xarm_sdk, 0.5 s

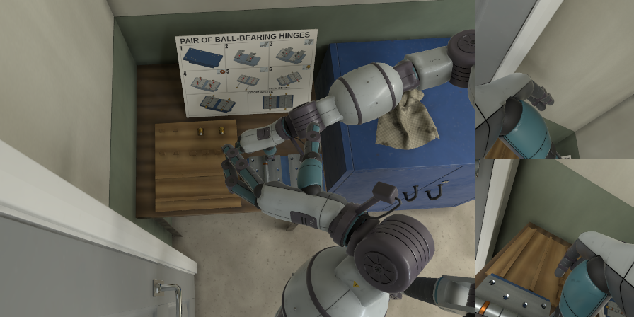R 682 -298 100, 13 13 -98, 94 29 16, 56, tips 21 0 153, 22 99 155, 8 54 93. L 615 -146 707, 43 -82 -37, -85 -51 14, 119, tips 21 14 152, 30 -130 154, 6 -130 154. Base. Camera 602 88 1385, 8 -27 -96, -96 -29 0
right.set_servo_cartesian([682.0, -297.9, 99.6, 170.5, -4.9, 107.9])
right.set_gripper_position(404)
right.move_thumb(21.3, -0.2, 153.2)
right.move_index(21.6, 99.1, 154.8)
right.move_middle(8.4, 54.3, 92.8)
left.set_servo_cartesian([615.1, -146.2, 707.3, 158.6, -66.8, -39.2])
left.set_gripper_position(850)
left.move_thumb(21.5, 13.5, 151.9)
left.move_index(29.9, -129.6, 153.6)
left.move_middle(5.8, -130.1, 154.5)
base.move(0.0, 0.0, 0.0)

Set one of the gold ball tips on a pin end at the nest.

right.set_servo_cartesian([801.3, -342.4, 97.7, 175.2, -6.9, 106.1])
right.set_gripper_position(323)
right.move_thumb(21.4, 6.5, 153.2)
right.move_index(22.4, 85.9, 153.9)
right.move_middle(8.4, 54.2, 91.7)
left.set_servo_cartesian([616.0, -146.0, 707.0, 158.4, -66.9, -38.9])
left.move_thumb(21.3, 13.5, 151.9)
left.move_middle(5.7, -130.0, 154.5)
base.move(-0.1, -0.1, 0.0)
